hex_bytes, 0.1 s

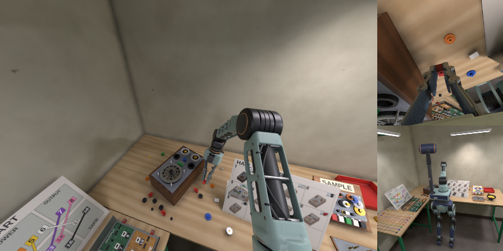R 105 697 444, -25 90 -36, 82 0 -57, 15. Base. Head 17 35. Camera 1574, 0 57 82, 100 0 0

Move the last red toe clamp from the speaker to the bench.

8467FD88880E7CD81CEDB800800800800800
